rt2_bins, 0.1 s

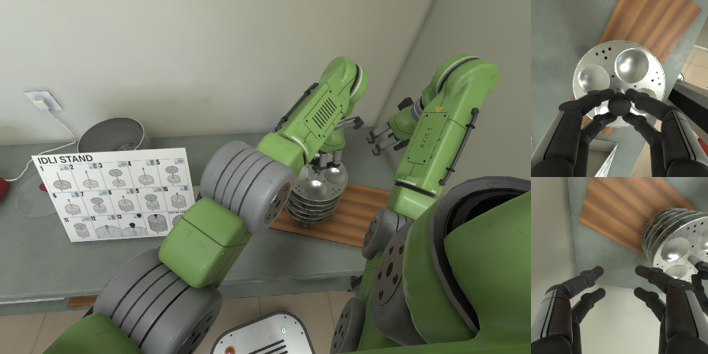R 432 -484 289, 30 -1 -95, 2 100 0, 44, tips 18 -30 147, 18 30 146, -18 30 146, -18 -30 146. L 459 -307 248, 0 0 -100, -100 4 0, 14, tips 19 15 146, 18 -15 146, -18 -10 145, -18 12 145. Base. Camera 101 -26 796, 54 -18 -82, -32 -95 0

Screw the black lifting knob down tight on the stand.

0 128 128 128 128 128 128 167 128 128 128 128 128 128 128 128 128 128 128 128 128 128 128 128 128 128 200 128 129 129 128 127 128 128 126 129 128 129 129 128 128 128
